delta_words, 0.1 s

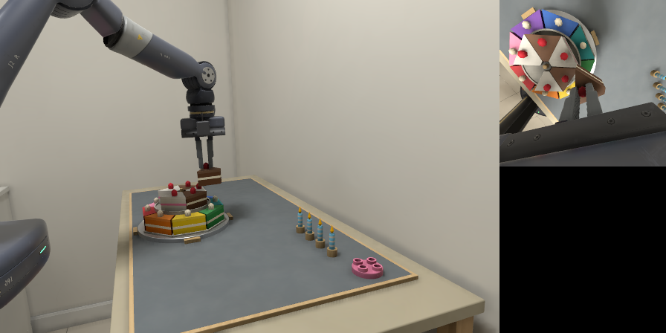R -124 157 903, 0 100 1, 99 -1 15, 14. Base. Camera 348, -1 19 98, 100 5 0

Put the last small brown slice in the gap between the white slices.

R left 66 up 13 away 8 ccw 14 close 4 B500500500
